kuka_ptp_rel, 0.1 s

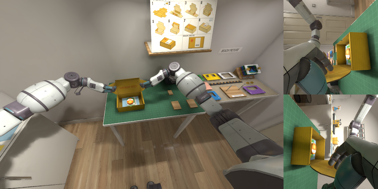R joints 55 35 -32 82 110 -77 -133, 747 -127 151, 50 64 -58, -71 69 14, 53, tips 21 21 153, 30 95 154, 6 94 154. L joints 72 51 -66 85 137 -58 -144, 741 153 151, 54 -62 -58, 68 72 -14, 54, tips 21 -21 153, 30 -95 155, 6 -95 155. Torso joints 516. Base. Head -9 49. Camera 167 -12 686, 65 -10 -75, -15 -99 0

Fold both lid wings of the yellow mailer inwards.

R: PTP_REL {A1 -0.40, A2 0.25, A3 -0.05, A4 1.20, A5 -0.56, A6 0.89, A7 0.93}
R: GRIP(41.9)
R: SET_thumb({thumb_x 0.0, thumb_y 3.5, thumb_z 0.0})
R: SET_index({index_x 0.0, index_y -3.6, index_z 0.0})
R: SET_middle({middle_x 0.0, middle_y -3.2, middle_z 0.0})
L: PTP_REL {A1 -0.02, A2 0.36, A3 -0.19, A4 1.11, A5 -0.55, A6 1.09, A7 1.05}
L: GRIP(41.7)
L: SET_thumb({thumb_x 0.0, thumb_y -3.7, thumb_z 0.0})
L: SET_index({index_x 0.0, index_y 3.7, index_z 0.0})
L: SET_middle({middle_x 0.0, middle_y 3.7, middle_z 0.0})
